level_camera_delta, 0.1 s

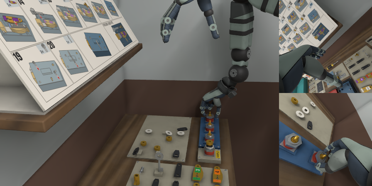R 258 475 998, 1 100 0, -87 1 49, 22, tips 13 15 104, 13 64 105, 5 37 62, -9 34 55. L 99 86 558, 0 100 0, 100 0 -9, 81, tips 13 10 103, 18 -89 104, 3 -89 105, -11 -90 102. Base. Camera 1320, -2 34 94, 100 6 0

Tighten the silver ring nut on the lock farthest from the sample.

R499499500500462501495t500504500i500498500m500500499r500500500 L500500500500500500500 B500500500
